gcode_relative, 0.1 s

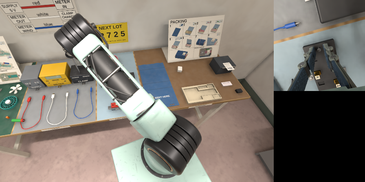R 618 134 44, 1 0 -100, 98 -19 1, 24. Base. Camera -14 110 754, 52 -19 -83, -35 -94 0

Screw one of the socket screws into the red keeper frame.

G91 G1 X0.0 Y0.0 Z0.0 A0.0 B0.0 C0.0 S0.0
